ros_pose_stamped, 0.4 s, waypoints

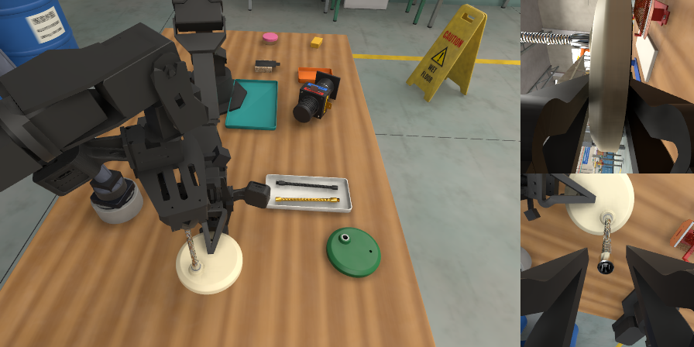R 265 -141 262, -3 -5 -100, 59 -81 2, 28. L 275 -104 105, 34 -94 6, 0 -7 -100, 17. Camera 408 -330 585, -15 65 -75, 97 24 1
right_pose: {position: {x: 0.2651, y: -0.1405, z: 0.2621}, orientation: {x: 0.950, y: 0.311, z: -0.024, w: 0.017}}
right_gripper: {position: 0.0285}
left_pose: {position: {x: 0.2748, y: -0.1044, z: 0.1054}, orientation: {x: -0.126, y: 0.673, z: -0.719, w: 0.116}}
left_gripper: {position: 0.0168}

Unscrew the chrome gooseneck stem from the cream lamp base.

right_pose: {position: {x: 0.2643, y: -0.1408, z: 0.2621}, orientation: {x: 0.991, y: -0.129, z: -0.013, w: 0.025}}
right_gripper: {position: 0.0282}
left_pose: {position: {x: 0.2751, y: -0.1046, z: 0.1056}, orientation: {x: -0.125, y: 0.676, z: -0.717, w: 0.113}}
left_gripper: {position: 0.0123}
